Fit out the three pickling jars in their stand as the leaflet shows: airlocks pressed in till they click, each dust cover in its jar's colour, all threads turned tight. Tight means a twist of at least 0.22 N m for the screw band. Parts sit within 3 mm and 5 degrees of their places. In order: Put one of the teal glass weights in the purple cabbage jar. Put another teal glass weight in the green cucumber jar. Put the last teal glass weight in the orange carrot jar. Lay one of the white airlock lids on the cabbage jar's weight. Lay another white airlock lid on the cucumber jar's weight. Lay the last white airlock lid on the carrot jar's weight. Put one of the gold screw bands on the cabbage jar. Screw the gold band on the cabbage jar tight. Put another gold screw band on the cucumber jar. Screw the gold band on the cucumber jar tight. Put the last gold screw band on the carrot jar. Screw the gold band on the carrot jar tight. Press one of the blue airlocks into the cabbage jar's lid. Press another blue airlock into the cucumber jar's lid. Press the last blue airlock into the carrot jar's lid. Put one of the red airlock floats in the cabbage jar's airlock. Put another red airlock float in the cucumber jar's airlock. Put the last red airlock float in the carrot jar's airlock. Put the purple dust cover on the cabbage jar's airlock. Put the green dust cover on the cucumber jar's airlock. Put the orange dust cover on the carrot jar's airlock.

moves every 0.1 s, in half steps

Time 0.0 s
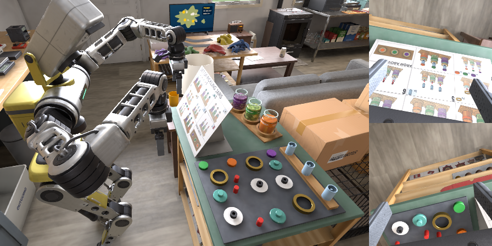C538 R481625383500600500481500598110e453581318 L494617465500600500481500598110e439569511

hold
R500494500 L500496500
R500482500e500482500 L500482500e500482500
R500466500e500464500 L500464500e500464500
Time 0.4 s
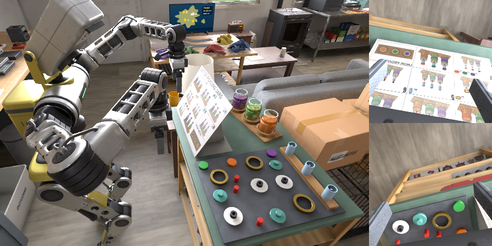C538 R481623383500600500481500598110e453580318 L494616465500600500481500598110e439567511

R500452500e500454500 L500452500e500454500
R500446500e500454502 L500446500e500454498
R500450500e500456502 L500450500e500454498
R500458500e500458500 L500458500e500456500
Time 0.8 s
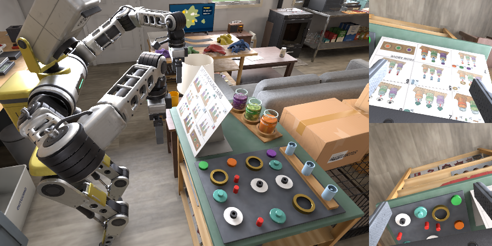C538 R481611383500600500481500598110e453570318 L494603465500600500481500598110e439557511

R500460500e500456500 L500460500e500458500
R500462500e500458500 L500462500e500460502
R500470500e500462498 L500470500e501462504
hold
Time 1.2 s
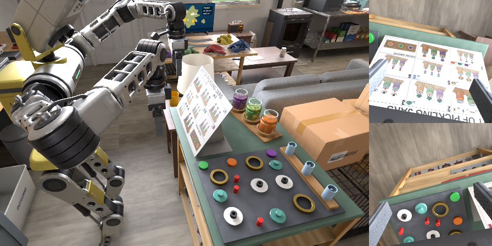C538 R481604383500600500481500598110e453561318 L494596465500600500481500598110e439549511

R500498500
hold
hold
hold
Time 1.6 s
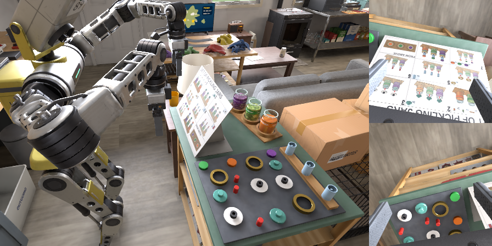C538 R481604383500600500481500598110e453560318 L494597465500600500481500598110e439548511

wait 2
R498498502
R499498506502500500500
R500496508502498500500
R498496511502498502500e507506503
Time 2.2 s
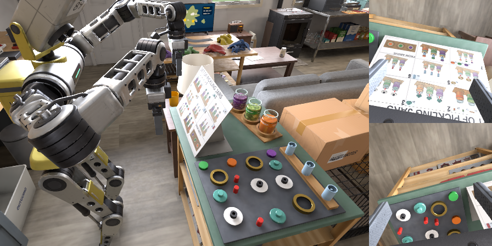C538 R481603384500600501480499598110e453560318 L494597465500600500481500598110e439548511

R499494515504498501500e511512506
R497494517506498501500e511514506
R498492519506498501500e512512508
R496490521506498501500e512510510
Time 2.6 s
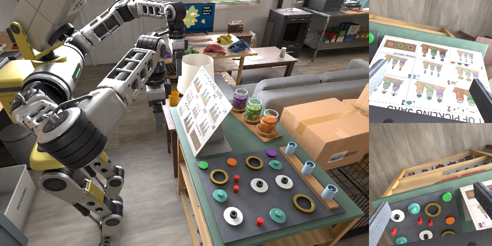C538 R481602388499600505479495598110e455563319 L494597465500600500481500598110e439548511

R495488526508496500500e512512508
R495486526509496502500e514514509
R495486527511498504500e517520511
R494486530513498503500e517522513
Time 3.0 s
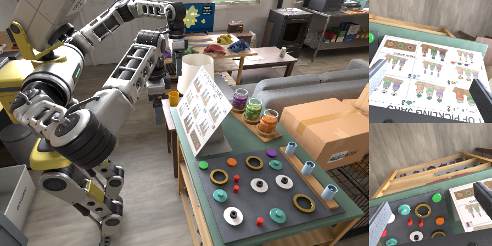C538 R480599393498599511477488597110e459566322 L494596465500600500481500598110e439548511

R492484530513496503500e517524513
R492480530513496503500e517524513
R492480528515498505500e517528515
R492478528518498507500e515530511
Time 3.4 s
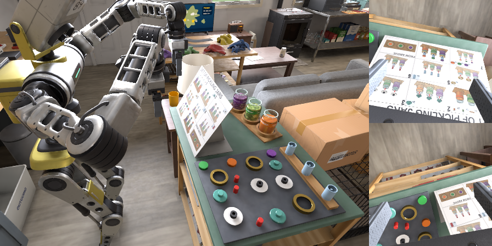C538 R478595400495598521475478594110e462571325 L494596465500600500481500598110e439548511

R491478526520498506500e515536513
R491476524520498508500e515538515
R490474522522500510500e513540514
R491472518525500511500e513546516
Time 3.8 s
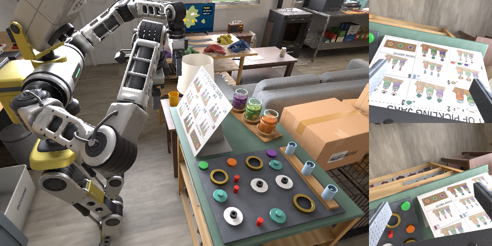C538 R476590405489593536476462590110e465579328 L494596465500600500481500598110e439548511

R495472513525502511500e509550514
R498472509525502513500e507550513
R498472502528504515500e505554515
R501472496528504517500e504558518
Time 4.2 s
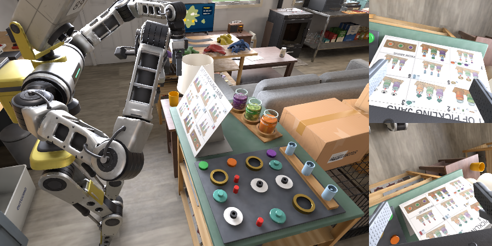C538 R475584407482582554482444581110e467590330 L494596465500600500481500598110e439548511

R504474489528506519500e499560515
R509476482531508520500e495558513
R511480473531510520500e487564509
R511482465531510522500e486562511
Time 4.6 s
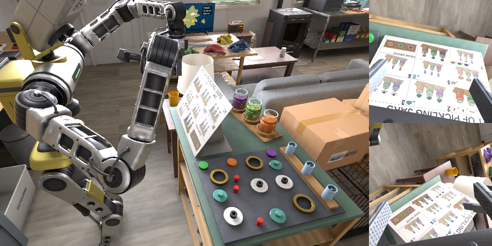C538 R477578403475565572496425566110e466603333 L494596465500600500481500598110e439548511

R512484457532510526500e482564512
R506480448537508529500e478564513
R493468438542504534500e476560513
R470448423549490541500e479552515
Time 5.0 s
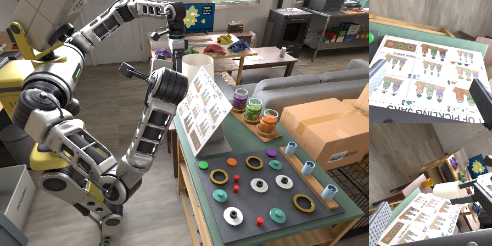C538 R478573392468536588517411543110e461617336 L494596465500600500481500598110e439548511

R448430407553476540500e485540515
R435422395552464536500e491526516
R430426388547454529500e497514515
R430436380543448522500e501508516
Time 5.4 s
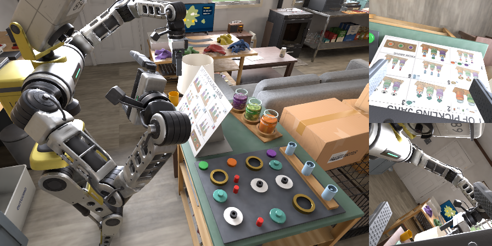C538 R465558370444492583535408514110e459623339 L494596465500600500481500598110e439548511

R434450369542446514500e505506515
R436466358538444508500e505504515
R440484349535442501500e507500515
R443500344533442493500e509496514
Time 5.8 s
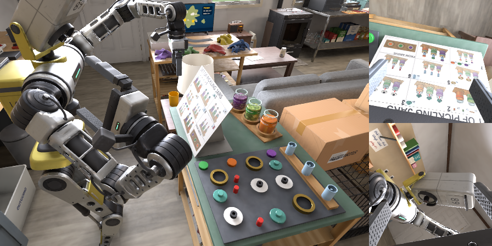C538 R451551340419468550538408503110e459624341 L494596465500600500481500598110e439548511

R447518341530444486500e511492512
R447532339524446477500e514484507
R443544340517448466500e521472502
R432552340511454453500e527452492
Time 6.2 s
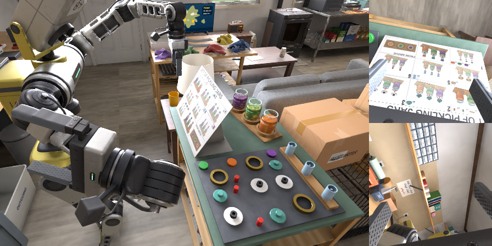C538 R441557311405473515527404498110e462621342 L494597465500600500481500598110e439548511

R424554350502464438500e531430481
R419552374493476434500e528420476
R422550400489488435500e521416471
R431550420487496437500e514414469
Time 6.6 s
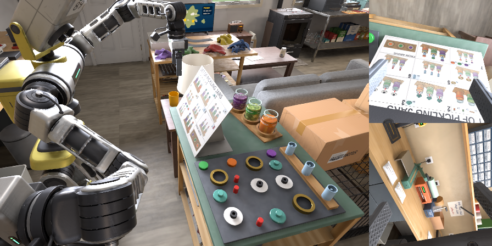C538 R425568282401515493485401501110e467606337 L494596465500600500481500598110e439548511

R437554431486502440500e506420468
R445560440484506442500e499422467
R454564446486510444500e494426469
R464568454487512446500e487434466
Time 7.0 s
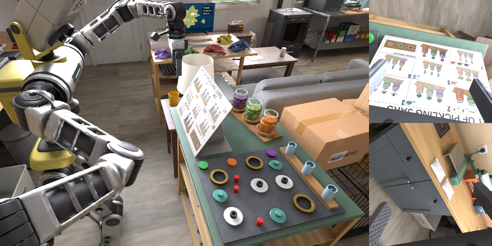C538 R411583267419558493441420513110e467590330 L494597465500600500481500598110e439548511

R474570461487514448500e483444467
R483570465490516451500e483444475
R492570469491516455500e480452473
R499566476493518456500e479458478
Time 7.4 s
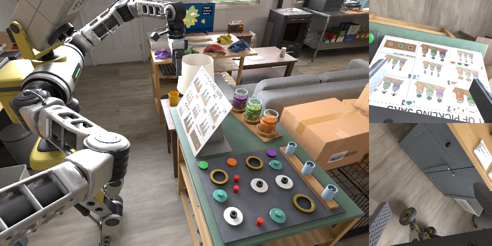C538 R407596260441581496421444525110e463579324 L494596465500600500481500598110e439548511

R504562479493518458500e476466474
R509558482494518462500e477468476
R513554485497518464500e480474484
R516550489497516468500e480476484
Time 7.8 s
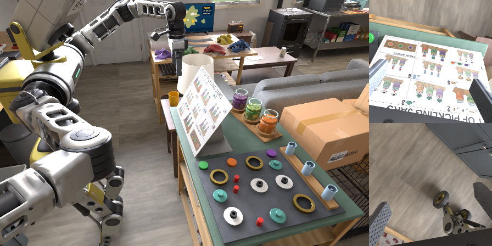C538 R409611255470595498412474541110e458572319 L494596465500600500481500598110e439548511

R516542489498514472500e481478486
R516536490499514474500e483484487
R515532493499514478500e486486491
R513528495500512482500e488488492
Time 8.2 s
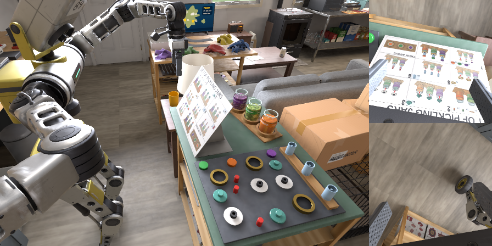C538 R412619253489599499414491550110e454568316 L494596465500600500481500598110e439548511

R514522497501510484500e488490492
R512516498500508488500
R508512498500506492500
R504508499501504494500
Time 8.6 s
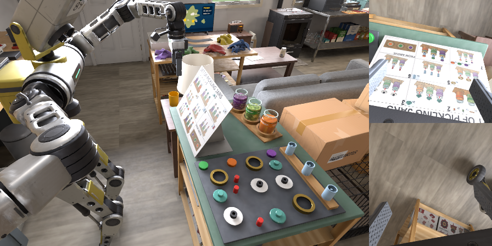C538 R415623253499600500417499555110e452567315 L494597465500600500481500598110e439548511

hold
hold
hold
B504500497
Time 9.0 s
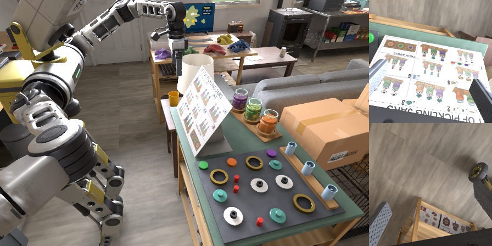C538 R415623253500600500417500556110e452567314 L494596465500600500481500598110e439548511

B515500488
R502500500 B529499475
R504500499 B543499464
L506502499 B553498455
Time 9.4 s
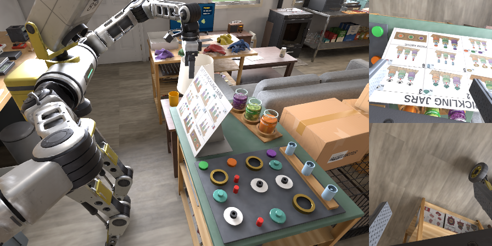C538 R414623252500600500421500561110e455567312 L507596459500600500487500599110e455548509

R500500500 B559497450
B561497448
L499500496 B560497449
B555498453
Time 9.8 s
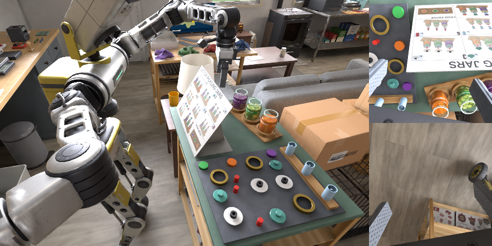C538 R414623252500600500433500574110e463567305 L541596440500600500504500600110e493548499

B545498461
B533499471
L496498503 B519499483
R498500500 B507500495
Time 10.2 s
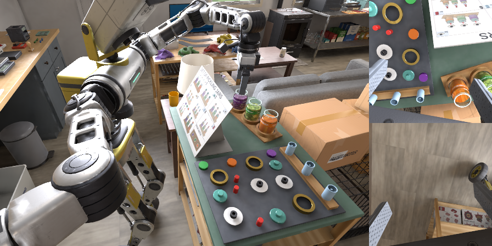C538 R414623252500600500438500579110e468567300 L554597430500600500512500599110e515548491

B500500505
B499500512
B500500519
B501500525
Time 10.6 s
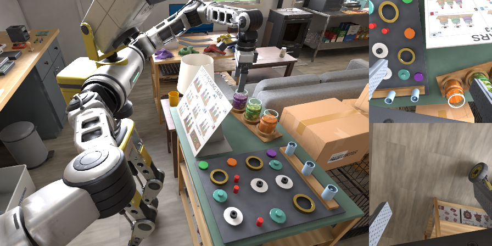C538 R419623251500600500436500577110e471567301 L553596434500600500508500600110e513548493

R504500501 L500500502 B501500532
B501500538
L498500502 B501500545
B501500550
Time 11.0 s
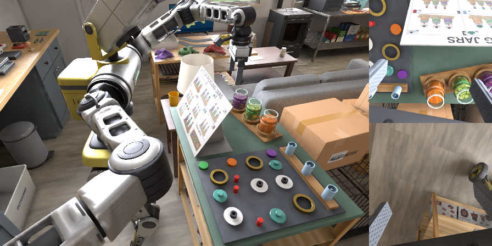C538 R442624251500600500426500568110e485567306 L551596450500600500495500600110e505548502

L500500502 B500500556
R502500500500498500500 B500500561
B501500566
B501500570
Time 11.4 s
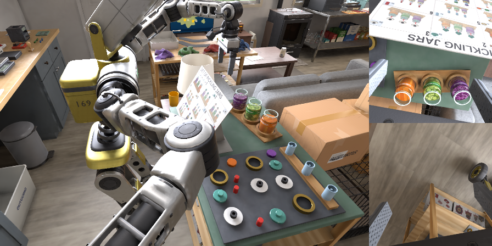C538 R475624256500600500415500552110e506567318 L544596471500600500477500597110e490548514

B501500573
B501500577
B501500580
L500500502 B501500582
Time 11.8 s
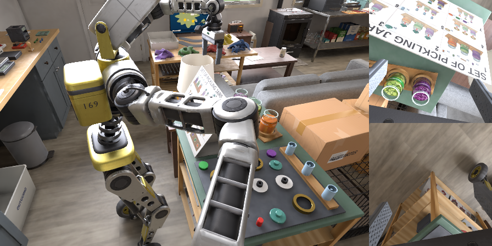C538 R512624270500600500405500531110e528567337 L530596496500600500455500589110e468548525

B501500584
R500498500 B501501585
B501501586
B501500585
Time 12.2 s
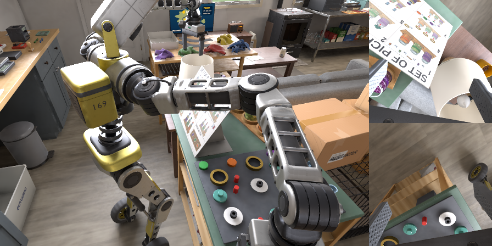C538 R549623296500600500400500506110e547567364 L509596519500600500434500575110e441548531

B501500585
L500500498 B501500584
B501500583
B501500580
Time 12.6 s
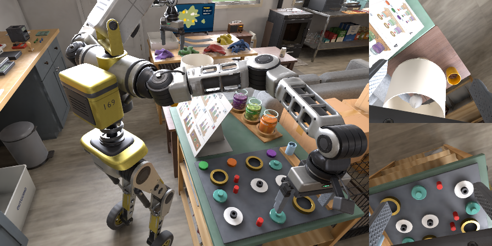C538 R577623329500600500402500481110e559567395 L483596535500600500417500556110e414548529

B501500577
B501500574
B501500571
B501500566
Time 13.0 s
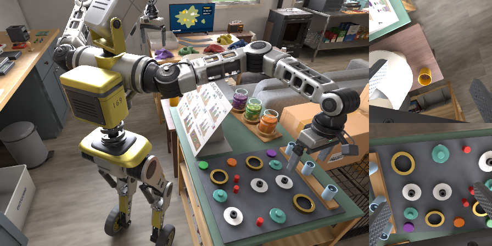C538 R593623358500600500407500462110e562567423 L461596542500600500408500539110e392548523

B500500562
L502500500 B500500557
R500500498 B501500551
B501500545
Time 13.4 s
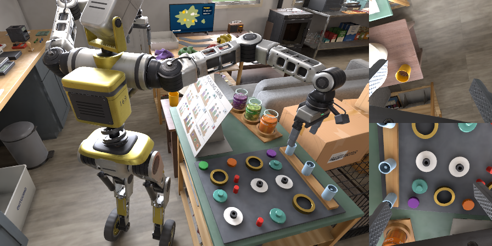C538 R603623390500600500416500446110e560567446 L438596545500600500402500521110e376548514

B500500539
R500500498 B500500533
B500500526
R500502498 L502500500 B501500520
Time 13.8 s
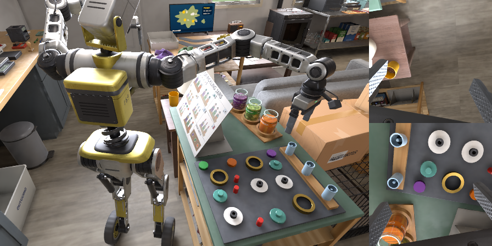C538 R605623405500600500422500438110e558567458 L427597545500600500401500512110e367548508

B500500513
R500500498500502500500 L502500500
hold
hold
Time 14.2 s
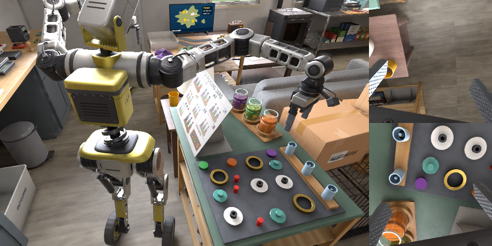C538 R605623407500600500422500437110e557567461 L426596545500600500401500511110e365548506

hold
R500500500
hold
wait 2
R502508500
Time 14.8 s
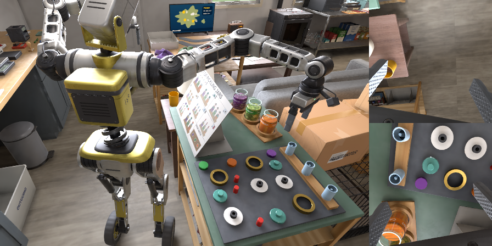C538 R605623407500600500422500437110e557567461 L426597545500600500401500511110e365548506

R504520497500500500473
R509542492
R516562487500500500460
R523578475500500500460
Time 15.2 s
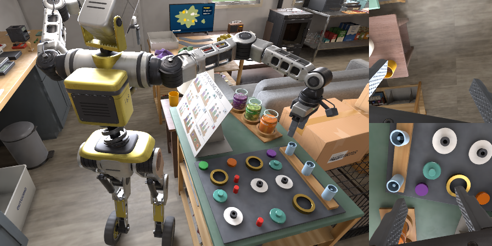C538 R607632406500600500422500437064e559569458 L426597545500600500401500511110e365548506

R528586466500500500473
R530582459
R531568461500500498500
R521548471
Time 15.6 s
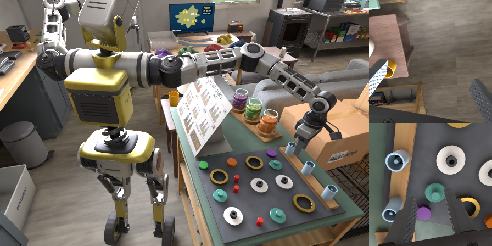C538 R614650397500600500422500437037e563576446 L426596545500600500401500511110e365548506

R511532483
R505516493
R502504498
hold
hold
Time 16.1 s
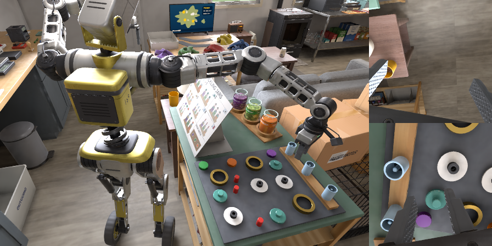C538 R615653396500600500422500437037e564578443 L426597545500600500401500511110e365548506

R497508507
R492520512
R482538524
R473554536
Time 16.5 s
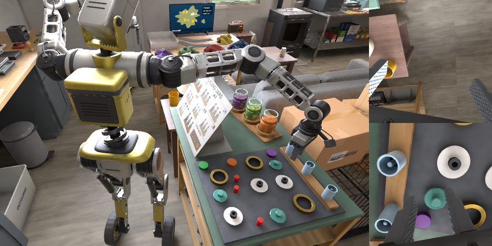C538 R612659399500600500422500437037e564577445 L426596545500600500401500511110e365548506

R466558544
R462556545
R472546532
R485534517
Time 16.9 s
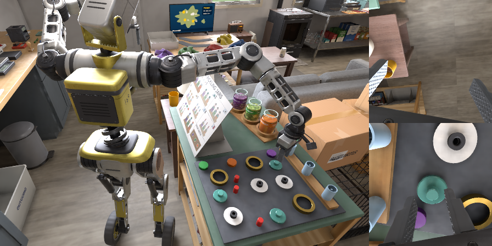C538 R606670407500600500422500437037e562577451 L426597545500600500401500511110e365548506

R495518505
R498506500
hold
hold
R497514505
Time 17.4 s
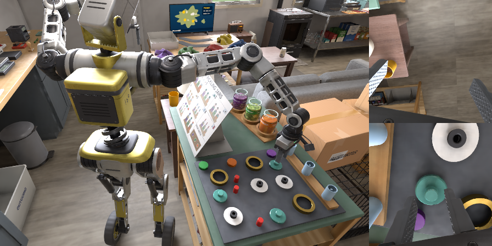C538 R605672408500600500422500437037e562577450 L426597545500600500401500511110e365548506

R494530509
R493536507
R495534507
R497530505
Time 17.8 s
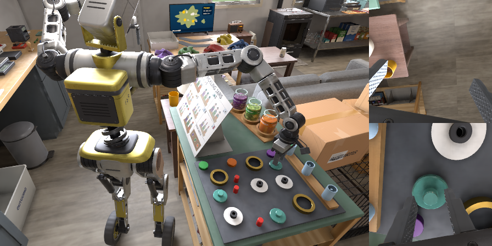C538 R604678409500600500422500437037e563579449 L426597545500600500401500511110e365548506

R498526500
R500516500
R500506500
hold
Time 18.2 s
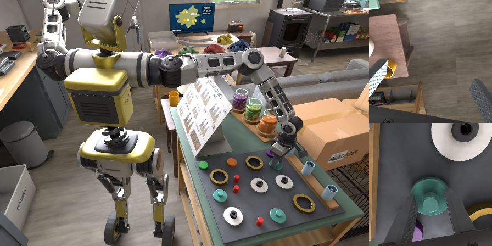C538 R604682410500600500422500437037e563581447 L426596545500600500401500511110e365548506

R500500500500500500463
hold
hold
hold
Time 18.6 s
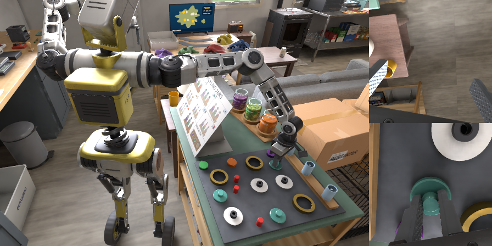C538 R604682410500600500422500437021e563581447 L426597545500600500401500511110e365548506

hold
hold
R498488500
R498474502
R495464515
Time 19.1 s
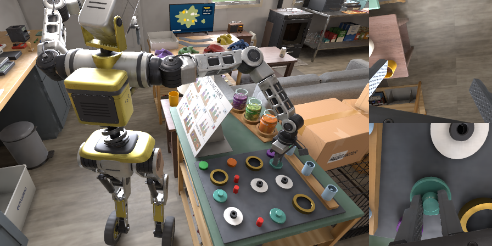C538 R604679410500600500422500438021e563579449 L426596545500600500401500511110e365548506

R488458531
R478448553
R473438575
R470438592
